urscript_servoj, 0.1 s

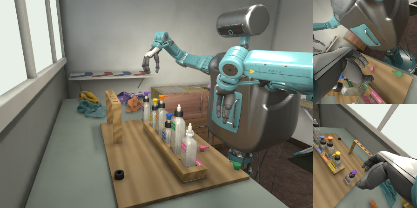R joints 127 89 -86 120 107 -79 20, 391 -342 312, -6 19 -98, 95 32 0, 44, tips 15 17 124, 24 77 125, 6 76 126. L joints 123 69 -105 127 134 -73 -63, 309 207 213, 0 0 -100, 42 91 0, 37, tips 15 -21 124, 24 -73 125, 6 -73 125. Torso joints 297. Base. Camera 749 745 447, -32 -90 -28, -94 33 2
servoj([2.2100, 1.5619, -1.5050, 2.0893, 1.8704, -1.3842, 0.3499]) # right
rq_move(138) # right
set_thumb([0.015, 0.017, 0.124]) # right
set_index([0.024, 0.077, 0.125]) # right
set_middle([0.006, 0.076, 0.126]) # right
servoj([2.1410, 1.2111, -1.8312, 2.2213, 2.3439, -1.2678, -1.0940]) # left
rq_move(156) # left
set_thumb([0.015, -0.021, 0.124]) # left
set_index([0.024, -0.073, 0.125]) # left
set_middle([0.006, -0.073, 0.125]) # left
set_torso([0.297])
set_base([0.000, 0.000, 0.0000])

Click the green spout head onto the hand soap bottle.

servoj([2.2099, 1.5619, -1.5052, 2.0886, 1.8701, -1.3841, 0.3490]) # right
set_thumb([0.015, 0.018, 0.124]) # right
servoj([2.0932, 1.2413, -1.8296, 2.2537, 2.3462, -1.3513, -1.2484]) # left
rq_move(155) # left
set_thumb([0.015, -0.020, 0.124]) # left
set_index([0.023, -0.073, 0.125]) # left
set_base([0.000, 0.000, 0.0002])
